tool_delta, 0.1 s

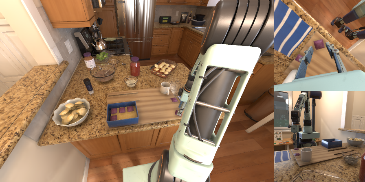R 297 575 430, 0 100 0, -43 0 -90, 56. Base. Camera 1552, 0 68 73, 100 0 0

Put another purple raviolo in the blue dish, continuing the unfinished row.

R500500513500500500500 B500500500
